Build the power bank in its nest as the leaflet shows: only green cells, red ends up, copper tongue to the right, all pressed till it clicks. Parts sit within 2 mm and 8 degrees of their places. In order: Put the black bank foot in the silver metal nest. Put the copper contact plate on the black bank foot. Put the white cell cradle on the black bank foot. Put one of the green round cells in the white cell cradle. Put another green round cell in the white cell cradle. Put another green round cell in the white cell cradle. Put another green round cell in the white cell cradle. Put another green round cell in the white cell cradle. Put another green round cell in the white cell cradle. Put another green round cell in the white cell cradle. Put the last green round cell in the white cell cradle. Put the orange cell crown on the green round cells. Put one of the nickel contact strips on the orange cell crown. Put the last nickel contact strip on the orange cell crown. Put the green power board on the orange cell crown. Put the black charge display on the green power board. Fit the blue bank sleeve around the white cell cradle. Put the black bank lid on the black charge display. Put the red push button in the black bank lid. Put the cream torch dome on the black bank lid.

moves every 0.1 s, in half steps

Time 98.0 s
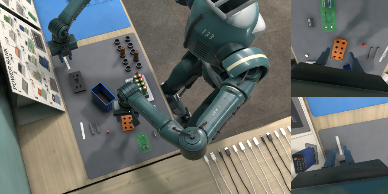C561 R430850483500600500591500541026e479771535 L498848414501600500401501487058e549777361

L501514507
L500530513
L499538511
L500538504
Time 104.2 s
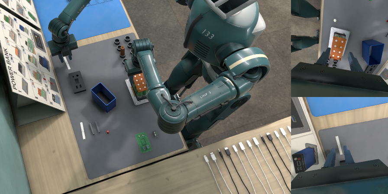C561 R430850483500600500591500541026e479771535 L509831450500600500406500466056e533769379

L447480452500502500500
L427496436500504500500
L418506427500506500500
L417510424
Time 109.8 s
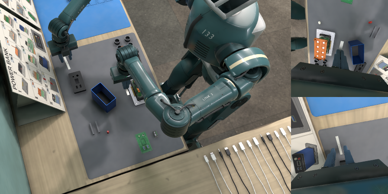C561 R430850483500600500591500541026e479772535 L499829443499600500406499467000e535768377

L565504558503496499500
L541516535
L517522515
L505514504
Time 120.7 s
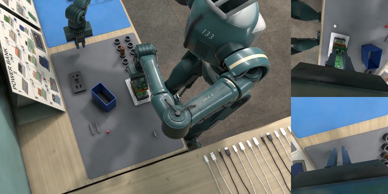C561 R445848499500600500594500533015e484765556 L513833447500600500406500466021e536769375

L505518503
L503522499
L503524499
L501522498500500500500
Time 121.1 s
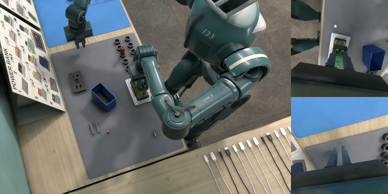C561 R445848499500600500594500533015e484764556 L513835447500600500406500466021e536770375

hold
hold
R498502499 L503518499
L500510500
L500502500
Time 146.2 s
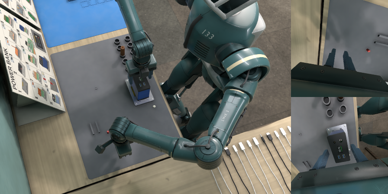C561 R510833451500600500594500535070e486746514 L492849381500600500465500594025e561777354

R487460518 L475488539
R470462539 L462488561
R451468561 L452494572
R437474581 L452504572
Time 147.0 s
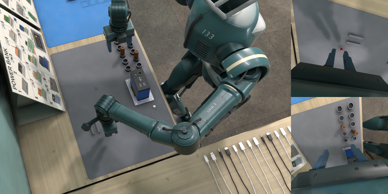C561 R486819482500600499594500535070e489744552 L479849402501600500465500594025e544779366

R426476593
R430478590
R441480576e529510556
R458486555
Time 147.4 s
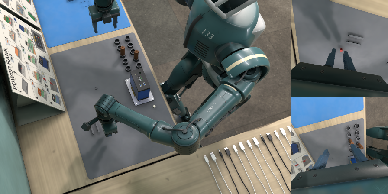C561 R473814500500600499594500535070e496748570 L479849402500600500465500594025e544779366

R474492530
R489496513
hold
R500500500
hold
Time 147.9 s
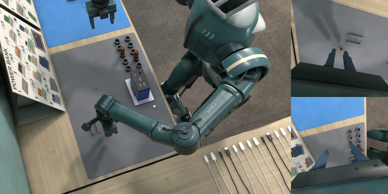C561 R470814503500600499594500535070e497749572 L479849402500600500465500594025e544779366

L499506502
L500516509
L501522512
L500524509
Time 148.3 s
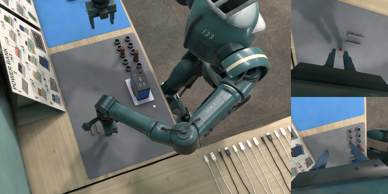C561 R470814503500600500594500535070e497749572 L480852403500600500465500594025e543781367

L500520504
L499510502
hold
L500500500
hold
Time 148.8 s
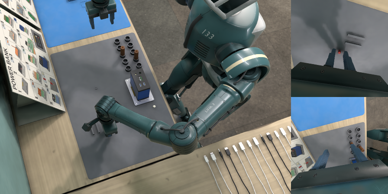C561 R470814503500600500594500535070e497749572 L479855404500600500465500594025e543782367

L500500500500500500475
hold
hold
hold
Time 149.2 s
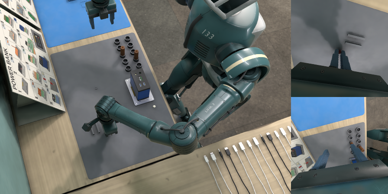C561 R470814503500600500594500535070e497749572 L479855404500600500465500594008e543782367

hold
hold
L503488504
L505468509
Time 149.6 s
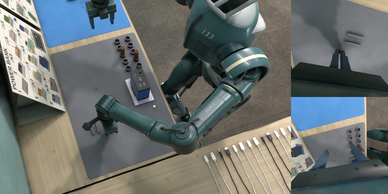C561 R470814503500600500594500535070e497749572 L480853404500600500465500594007e543781367

L514452527
L530448557
L541444582e490464506
R500500500 L547442596
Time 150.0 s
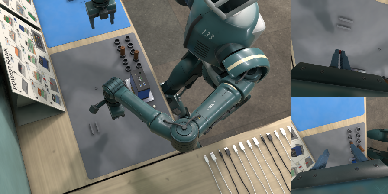C561 R470814503500600500594500535070e497749572 L487841418500600500465500594007e542775367

L552442600
L552442600502500501500
L551446598
L549452597
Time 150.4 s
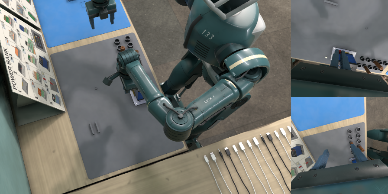C561 R470814503500600500594500535070e497749572 L499829440499600500465500594007e537769373

L549466597
L548484594
L539500576
L523512544
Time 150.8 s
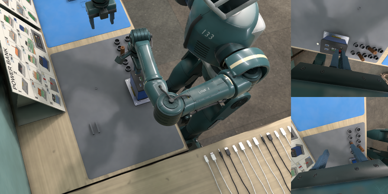C561 R470814503500600500594500535070e497749572 L508826458500600499465500594007e530766385

L510514520
L504508506
hold
hold
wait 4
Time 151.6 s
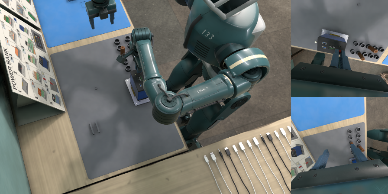C561 R470814503500600500594500535070e497749572 L509828459500600500465500594007e529767386

L510510503
L517518506
L512516503
L503510499
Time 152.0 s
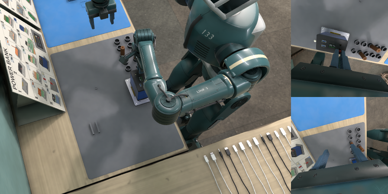C561 R470814503500600500594500535070e497749572 L511830460500600500465500594007e528768386

L499506497
L498504499
L498504499
L498504499
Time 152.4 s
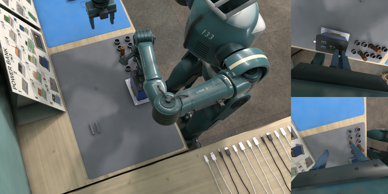C561 R470814503500600500594500535070e497749572 L511831459500600500465500594007e528769386

hold
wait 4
L502496501
L504492502
L501494503
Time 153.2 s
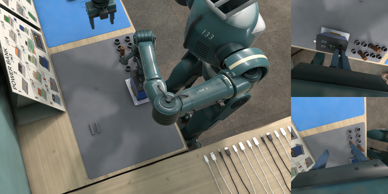C561 R470814503500600500594500535070e497749572 L511831460500600500465500594007e528768386

L498502499
L496506498
hold
L498504499
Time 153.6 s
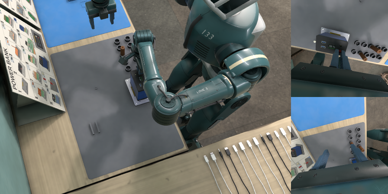C561 R470814503500600500594500535070e497749572 L511831459500600500465500594007e528769386

L500504500
L500504500
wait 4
L501492498
L498482499
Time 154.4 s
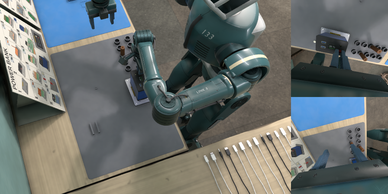C561 R470814503500600500594500535070e497749572 L511831459500600500465500594007e529769386

L493480497
L489486495
L493492497
hold
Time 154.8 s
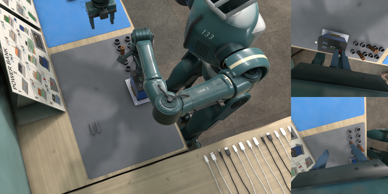C561 R470814503500600500594500535070e497749572 L509828459500600500465500594007e529767386

L499500502
hold
hold
hold
hold
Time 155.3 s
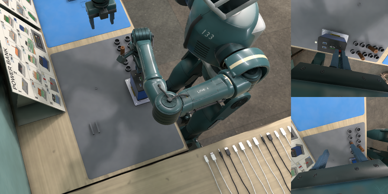C561 R470814503500600500594500535070e497749572 L509828459500600500465500594007e529767386

L510510503
L517518506
L511516505
L502510501
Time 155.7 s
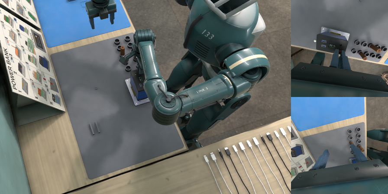C561 R470814503500600500594500535070e497749572 L511831460500600500465500594007e528768386

L498506499
L497504496
L499504497
L500504500
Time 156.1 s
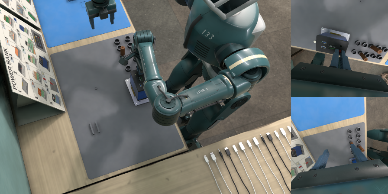C561 R470814503500600500594500535070e497749572 L511832459500600500465500594007e529769386

L500504500
hold
hold
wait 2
L500512500
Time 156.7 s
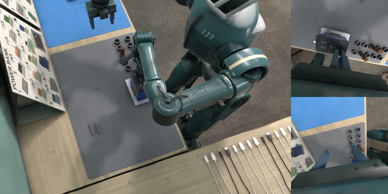C561 R470814503500600500594500535070e497749572 L511832459500600500465500594007e529769386

L502522501e498502504
L502516501e498500504
hold
hold
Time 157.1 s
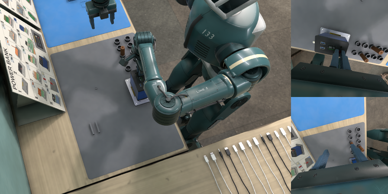C561 R471814503500600500594500535070e497749572 L511833459499600500465500594007e528769386

hold
L502506501
L500502500
L500500500
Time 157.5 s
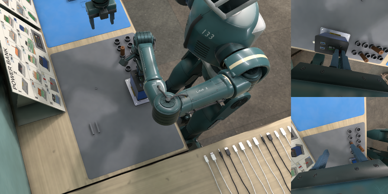C561 R470814503500600500594500535070e497749572 L511833459500600500465500594007e528769386

hold
hold
L500500500500500500520
hold
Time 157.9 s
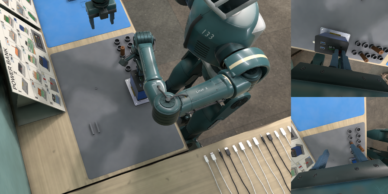C561 R470814503500600500594500535070e497749572 L511833459500600500465500594014e528769386

hold
hold
hold
hold
L500490500
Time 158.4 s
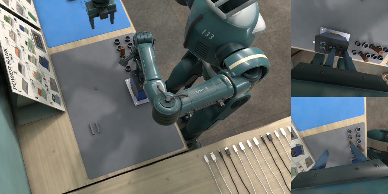C561 R470814503500600500594500535070e497749572 L511833459500600500465500594027e528769386

L501472498500498500500
L503464493500486500500
L509474486500470500500
L513486477500450500500
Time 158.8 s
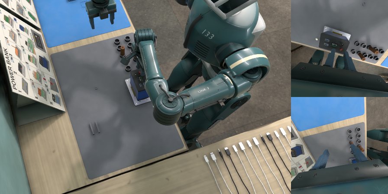C561 R470814503500600500594500535070e497749572 L512827458500600500454500589027e530766385

L516494468500428500500
L520498463500418500500
L521500461500416500500
L521502461500414500500
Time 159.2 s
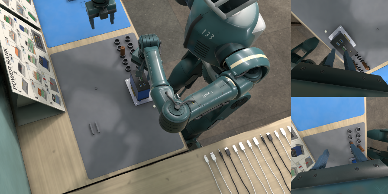C561 R470814503500600500594500535070e497749572 L516826450500600500413500549027e535764377

L521504461500412500500e529492463
L521504461500412500500e531490464
L521502461502414501500e533496463
L524502460500414500500e535496464
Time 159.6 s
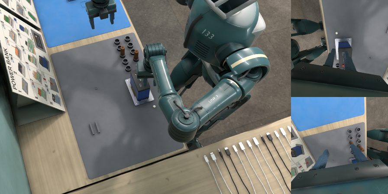C561 R470814503500600500594500535070e497748572 L521827441499600500401500484027e542763369

L524504460500414500500e535496468
L519504465500420500500e534496472
L517506470500432500500
L512524479501452498500
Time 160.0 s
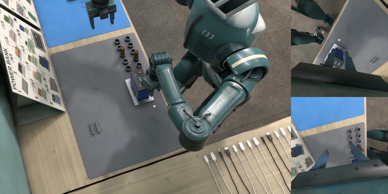C561 R470814503500600500594500535070e497749572 L525828434499600500427500431027e549763363

L506550487501474498500
L503568495500490500500
L501578498
L500576500
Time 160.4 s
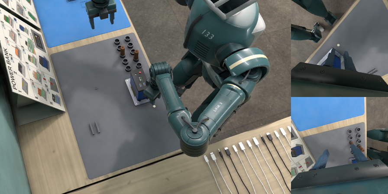C561 R470814503500600500594500535070e497749572 L526842432500600500436500423027e549771361

L500560500
L500538500
L500516500
hold
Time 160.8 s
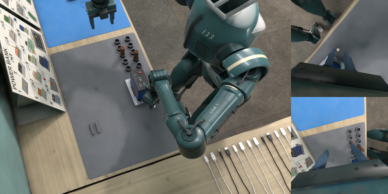C561 R470814503500600500594500535070e497749572 L526851432500600500436500423027e548776362

hold
hold
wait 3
L503510504
L504520506e492506507
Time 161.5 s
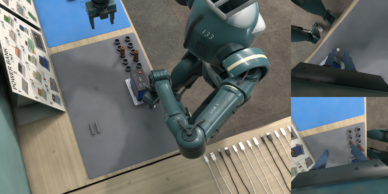C561 R470814503500600500594500535070e497749572 L526852432500600501436500423027e548777362

L502524505498500499500
L503524504
L501516503
hold
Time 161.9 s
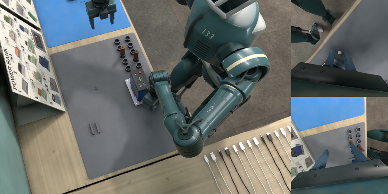C561 R470814503500600500594500535070e497748572 L526856433500600500436500423027e546779364

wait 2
L501500498500500500473
hold
L500500500
hold
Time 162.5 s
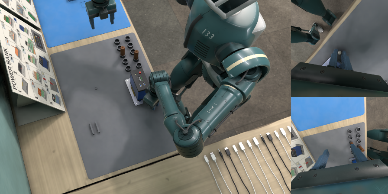C561 R470814503500600500594500535070e497748572 L526856433500600500436500423011e546779364

hold
hold
L500488500
L500464500
